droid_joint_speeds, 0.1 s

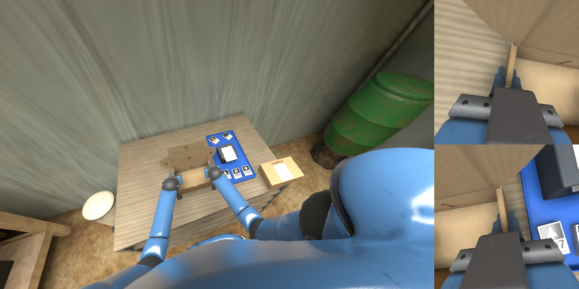R joints -17 1 86 -12 -54 21, 551 -113 838, 58 0 -82, 0 -100 0, 13. L joints -17 2 86 -11 -54 21, 554 113 838, 57 0 -82, 0 -100 0, 13. Torso joints 771. Base. Head -17 52. Camera 101 -21 1691, 59 -18 -79, -29 -96 0

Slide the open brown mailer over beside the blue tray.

[-0.02, 0.00, -0.13, -0.04, 0.12, 0.06, 1.00, 0.02, -0.01, -0.11, 0.00, 0.13, 0.01, 0.93, 0.001, 0.000, 0.000, 0.00, 0.00, 0.00]
